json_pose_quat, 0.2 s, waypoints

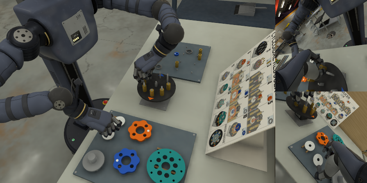R 449 -286 33, 0 0 -100, 90 43 0, 32, tips 15 15 108, 16 79 109, 6 43 75, -10 40 66, -22 39 60. L 473 -35 94, -3 -7 -100, 70 71 -7, 6, tips 15 -36 123, 23 -56 125, 6 -57 125, -10 -43 56, -22 -41 51. Base. Camera 830 -571 707, -41 55 -73, 85 51 -9
{"right": {"position": [0.449, -0.286, 0.033], "rotation": [0.001, 0.536, 0.844, 0.000], "gripper": 0.032, "thumb": [0.015, 0.015, 0.108], "index": [0.016, 0.079, 0.109], "middle": [0.006, 0.043, 0.075], "ring": [-0.010, 0.040, 0.066], "little": [-0.022, 0.039, 0.060]}, "left": {"position": [0.473, -0.035, 0.094], "rotation": [0.002, -0.378, -0.925, 0.038], "gripper": 0.006, "thumb": [0.015, -0.036, 0.123], "index": [0.023, -0.056, 0.125], "middle": [0.006, -0.057, 0.125], "ring": [-0.010, -0.043, 0.056], "little": [-0.022, -0.041, 0.051]}, "base": [0.000, 0.000, 0.000]}

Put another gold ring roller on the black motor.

{"right": {"thumb": [0.015, 0.014, 0.108], "middle": [0.006, 0.044, 0.075], "ring": [-0.010, 0.041, 0.066], "little": [-0.021, 0.039, 0.060]}, "left": {"position": [0.473, -0.035, 0.088], "gripper": 0.000, "thumb": [0.016, -0.052, 0.117], "index": [0.021, -0.047, 0.122], "middle": [0.005, -0.048, 0.121], "ring": [-0.010, -0.044, 0.056], "little": [-0.021, -0.041, 0.051]}}
